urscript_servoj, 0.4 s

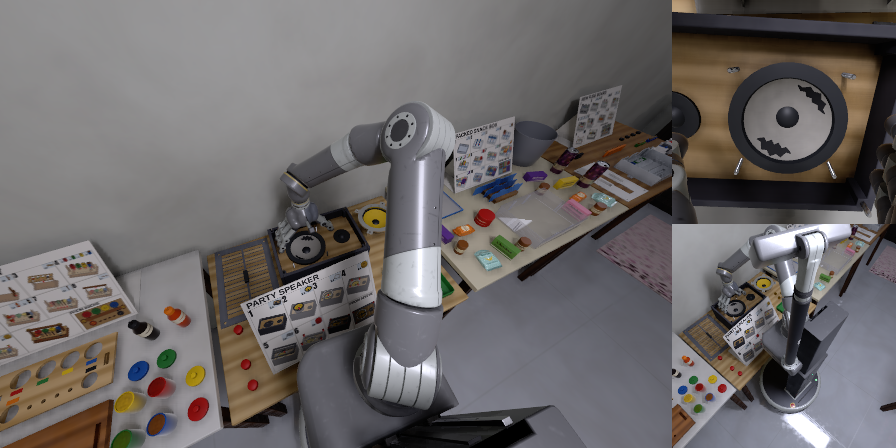R joints 31 46 48 107 -61 56 -67, 586 60 192, 0 1 -100, -5 100 1, 152, tips 0 -104 169, 30 102 171, 0 102 171, -30 102 171. Torso joints 815. Base. Camera 13 131 940, 61 -21 -77, -32 -95 0
servoj([0.5337, 0.8110, 0.8383, 1.8639, -1.0610, 0.9795, -1.1653])
rq_move(0)
set_thumb([0.000, -0.104, 0.169])
set_index([0.030, 0.102, 0.171])
set_middle([0.000, 0.102, 0.171])
set_ring([-0.030, 0.102, 0.171])
set_torso([0.815])
set_base([0.000, 0.000, 0.0000])

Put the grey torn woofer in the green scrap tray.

servoj([0.4938, 0.8970, 0.7809, 1.8506, -1.1241, 0.9085, -1.0925])
set_thumb([0.000, -0.103, 0.169])
set_middle([0.000, 0.101, 0.172])
set_base([0.000, 0.000, 0.0001])
